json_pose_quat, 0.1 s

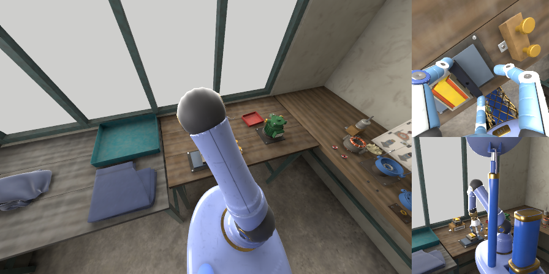R 443 23 74, 5 -23 -97, -79 -60 10, 89, tips 0 -63 146, 31 18 145, -50 31 146. Base. Camera 15 143 755, 61 -7 -79, -11 -99 0
{"arm": {"position": [0.443, 0.023, 0.074], "rotation": [0.094, 0.892, -0.437, 0.072], "gripper": 0.089, "thumb": [0.000, -0.063, 0.146], "index": [0.031, 0.018, 0.145], "middle": [-0.050, 0.031, 0.146]}, "base": [0.000, 0.000, 0.000]}

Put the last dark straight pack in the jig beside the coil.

{"arm": {"position": [0.444, 0.027, 0.070], "rotation": [0.094, 0.892, -0.436, 0.072], "gripper": 0.074, "thumb": [0.001, -0.050, 0.146], "middle": [-0.039, 0.014, 0.146]}}
